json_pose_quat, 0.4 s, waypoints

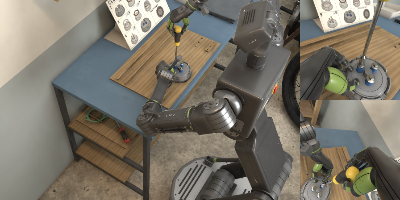R 444 -211 287, -1 2 -100, 72 70 1, 24, tips 15 26 124, 22 66 126, 4 64 126, -13 59 122, -28 61 110. L 442 -183 56, -21 -62 -76, -94 33 -1, 10, tips 19 -28 124, 17 -63 125, 7 -44 73, -10 -41 65, -21 -39 59. Base. Camera -167 980 1434, 34 -53 -78, -84 -55 1
{"right": {"position": [0.444, -0.211, 0.287], "rotation": [0.010, -0.389, -0.921, -0.009], "gripper": 0.024, "thumb": [0.015, 0.026, 0.124], "index": [0.022, 0.066, 0.126], "middle": [0.004, 0.064, 0.126], "ring": [-0.013, 0.059, 0.122], "little": [-0.028, 0.061, 0.110]}, "left": {"position": [0.442, -0.183, 0.056], "rotation": [0.281, 0.541, -0.766, 0.203], "gripper": 0.010, "thumb": [0.019, -0.028, 0.124], "index": [0.017, -0.063, 0.125], "middle": [0.007, -0.044, 0.073], "ring": [-0.010, -0.041, 0.065], "little": [-0.021, -0.039, 0.059]}, "base": [0.000, 0.000, 0.000]}

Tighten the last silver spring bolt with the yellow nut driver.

{"right": {"position": [0.445, -0.212, 0.281], "rotation": [0.010, -0.424, -0.906, -0.010], "gripper": 0.009, "thumb": [0.016, 0.043, 0.119], "index": [0.020, 0.054, 0.122], "middle": [0.004, 0.057, 0.123]}, "left": {"position": [0.441, -0.180, 0.046], "rotation": [0.286, 0.545, -0.764, 0.195], "gripper": 0.014, "thumb": [0.016, -0.027, 0.124], "index": [0.016, -0.066, 0.125], "middle": [0.007, -0.044, 0.072], "ring": [-0.010, -0.041, 0.064], "little": [-0.021, -0.039, 0.058]}}
